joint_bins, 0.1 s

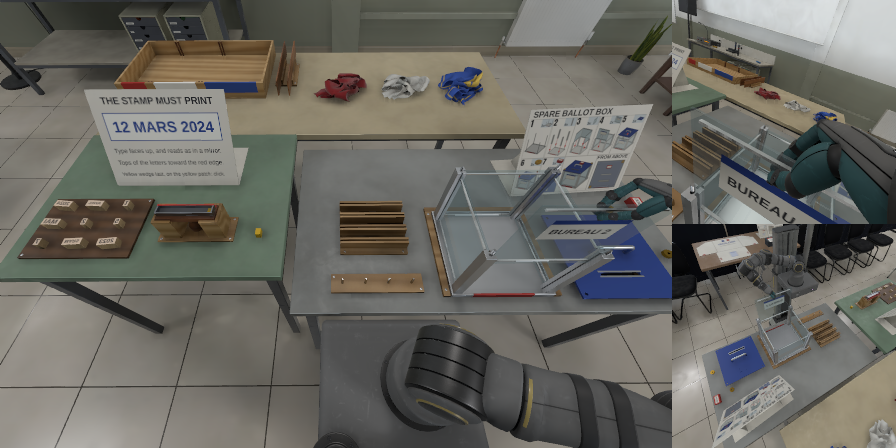R joints 115 76 104 75 -33 86 -25, 319 -337 399, 7 50 -86, 99 5 11, 0, tips 13 32 104, 15 43 105, 3 43 105. Torso joints 579. Base. Head 0 56. Camera 10 157 819, 56 0 -83, 0 -100 0

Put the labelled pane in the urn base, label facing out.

130 137 125 134 121 123 126 0 128 128 128 128 128 128 128 128 128 128 128 128 128 128 128
